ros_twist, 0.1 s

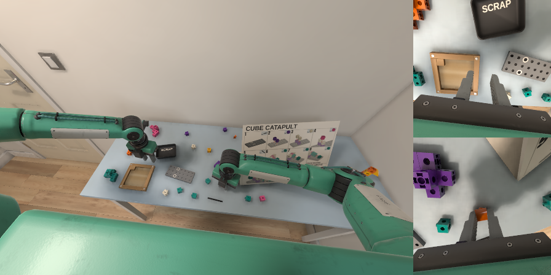R 412 -40 800, -5 3 -100, -39 -92 -1, 19. L 468 313 891, 1 0 -100, -12 -99 0, 32. Base. Head 6 50. Camera 132 10 1487, 64 7 -77, 11 -99 0

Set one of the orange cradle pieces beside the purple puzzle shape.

right_twist: {linear: {x: -0.001, y: 0.002, z: -0.015}, angular: {x: 0.00, y: 0.00, z: 0.00}}
right_gripper: {position: 0.000}
left_twist: {linear: {x: 0.000, y: 0.000, z: 0.000}, angular: {x: 0.00, y: 0.00, z: 0.00}}
left_gripper: {position: 0.032}
cmd_vel: {linear: {x: 0.000, y: 0.000}, angular: {z: 0.00}}
head: {pan: 0.00, tilt: 0.00}
